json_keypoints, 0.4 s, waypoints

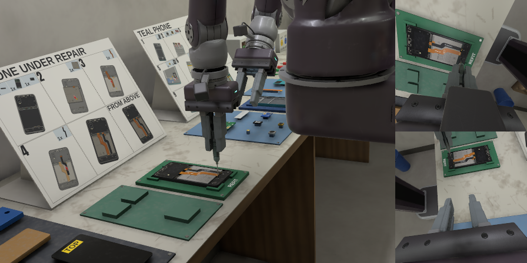R 370 -228 118, 0 67 -75, 100 1 1, 32. L 347 -25 88, 1 0 -100, -99 -12 -1, 12. Base. Camera -75 730 428, 49 -80 -34, -87 -49 -9
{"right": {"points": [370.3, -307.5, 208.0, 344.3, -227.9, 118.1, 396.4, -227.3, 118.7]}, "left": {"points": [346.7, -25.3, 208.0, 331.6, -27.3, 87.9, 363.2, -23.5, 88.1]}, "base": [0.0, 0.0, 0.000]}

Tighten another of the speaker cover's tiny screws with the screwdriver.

{"right": {"points": [370.4, -307.4, 207.9, 344.4, -227.8, 118.1, 396.5, -227.3, 118.6]}, "left": {"points": [346.4, -24.5, 205.2, 340.4, -16.9, 85.1, 353.8, -32.0, 85.2]}, "base": [0.1, 0.1, 0.000]}
